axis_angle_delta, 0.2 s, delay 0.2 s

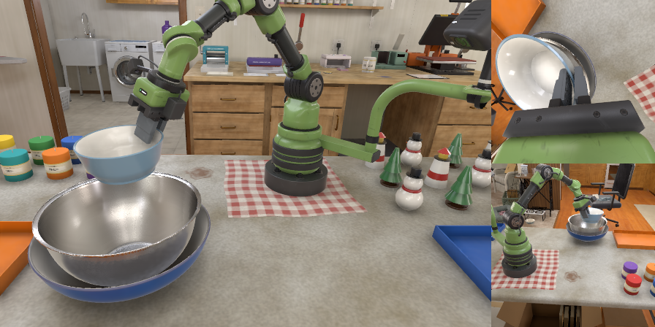R 408 -77 222, 28 -30 -91, -95 -25 -20, 9. Camera 714 469 426, -67 -62 -40, -69 73 2

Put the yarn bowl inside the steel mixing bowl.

position: 4.5 4.0 -4.5; rotation: -0.01 0.06 1.00 16.1; gripper: 0.0
